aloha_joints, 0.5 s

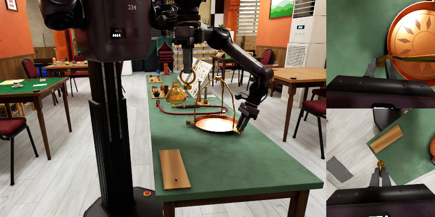R joints 125 4 -115 92 -66 34 -30, 457 32 395, 0 0 -100, -47 88 0, 6. L joints 50 61 -86 50 -68 22 -45, 356 492 42, -19 -33 -93, -86 51 -1, 24. Torso joints 812. Base. Camera 955 -445 492, -76 57 -31, 61 79 -3
[0.865, 1.068, -1.505, 0.871, -1.187, 0.381, -0.781, 0.22, 2.187, 0.071, -2.005, 1.612, -1.159, 0.598, -0.530, 0.06, 0.812, 0.000, 0.000, 0.000]

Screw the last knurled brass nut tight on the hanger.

[1.095, 0.941, -1.846, 0.981, -1.243, 0.109, -1.587, 0.00, 2.188, 0.070, -2.003, 1.614, -1.160, 0.598, -0.527, 0.00, 0.812, 0.000, 0.000, 0.000]
